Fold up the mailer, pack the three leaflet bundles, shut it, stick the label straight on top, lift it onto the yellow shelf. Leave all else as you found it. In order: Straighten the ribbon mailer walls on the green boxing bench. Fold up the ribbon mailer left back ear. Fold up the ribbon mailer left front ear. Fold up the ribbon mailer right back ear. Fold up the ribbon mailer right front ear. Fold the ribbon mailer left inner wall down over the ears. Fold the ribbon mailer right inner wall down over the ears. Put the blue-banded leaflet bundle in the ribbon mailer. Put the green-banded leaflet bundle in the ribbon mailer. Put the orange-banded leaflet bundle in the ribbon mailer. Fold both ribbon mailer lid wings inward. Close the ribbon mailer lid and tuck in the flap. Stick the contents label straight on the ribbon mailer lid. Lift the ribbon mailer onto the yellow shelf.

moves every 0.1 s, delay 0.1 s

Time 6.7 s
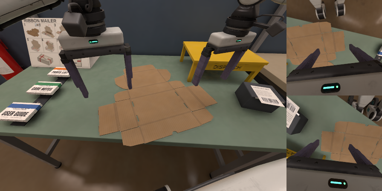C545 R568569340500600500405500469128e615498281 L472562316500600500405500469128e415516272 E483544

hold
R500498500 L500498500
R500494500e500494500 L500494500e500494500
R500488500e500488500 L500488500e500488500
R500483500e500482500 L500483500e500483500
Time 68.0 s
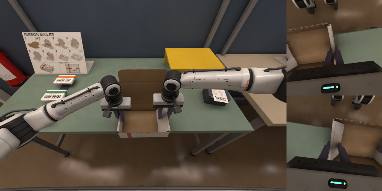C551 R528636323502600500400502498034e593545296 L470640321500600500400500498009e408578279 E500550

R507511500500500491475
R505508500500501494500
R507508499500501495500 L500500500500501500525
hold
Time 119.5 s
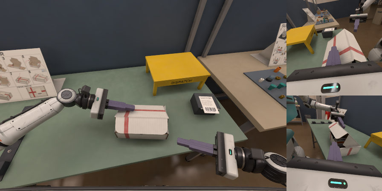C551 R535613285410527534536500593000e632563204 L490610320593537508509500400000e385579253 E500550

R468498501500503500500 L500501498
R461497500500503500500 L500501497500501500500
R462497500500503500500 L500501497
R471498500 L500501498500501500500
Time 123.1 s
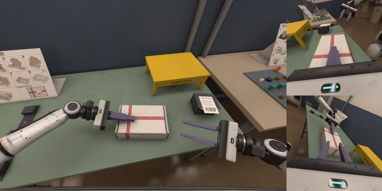C551 R545611299410523537524454586040e630570207 L490624314593537506506500400000e386583249 E500550

R557503520515495495500e498509511 L496487510
R557506521512496496500e500509518 L486480520500494502500
R557508521511496497500e500510525 L474481529499488505500
R556509521510496496500 L465481536499484507500
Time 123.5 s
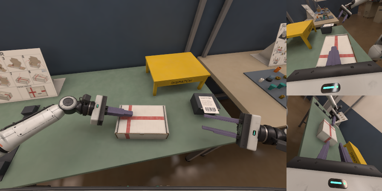C551 R570612307409522535513435574040e629573211 L485618320591540511512499401000e384580250 E500550

R556510521510497496500 L461482538499483507500
R555511521510497496500 L473488526499488504500
R552511520510496496500 L490495510500495501500
R541511519508497496500 L499500502
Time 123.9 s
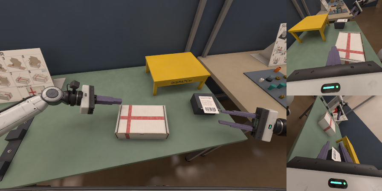C551 R594616316408521534506423564040e627578225 L472612332584547528532499405000e378571249 E500550

R526513517506498497500
R507515514504498498500 L500500500
R489516513
R485513509
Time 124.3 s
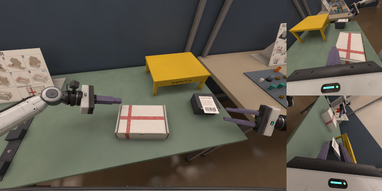C551 R602622322408520532502418557040e623580244 L472612332584547528532500405000e378571249 E500550

R492506504
hold
hold
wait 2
R495501502500501500490
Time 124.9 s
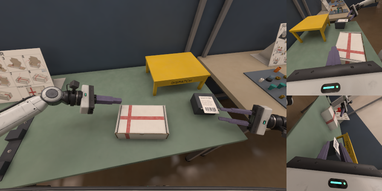C551 R599624324408521532501418557040e621582245 L472612332584547528532500405000e378571249 E500550

R490502504
R487503504500501500500
R487503504
R488503504500501500500
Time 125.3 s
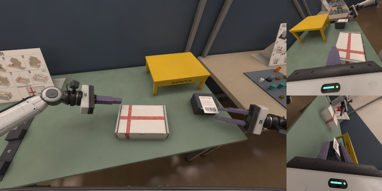C551 R595625325408521533502418557040e621584243 L472612332584547528532500405000e378571249 E500550

R489503504
R493502503
hold
hold
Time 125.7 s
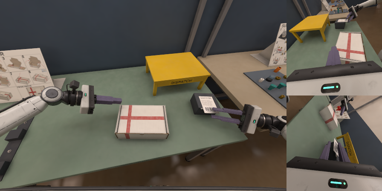C551 R591626326408521534502418557030e620585241 L472612332584547528532500405000e378571249 E500550

R500500500500500500470
hold
hold
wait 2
R500501499
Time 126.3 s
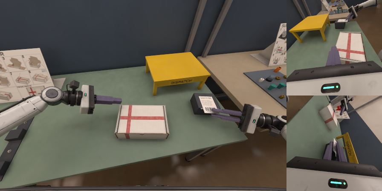C551 R591625327408520534503417556009e620585242 L472612332584547528532500405000e378571249 E500550

hold
hold
hold
hold
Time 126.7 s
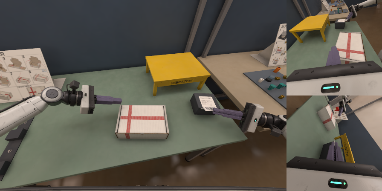C551 R591623328408518535504415553002e620585242 L472612333584547528532500405000e378571250 E500550

R500513497
R500506496
R500497494e510491487
R500487491
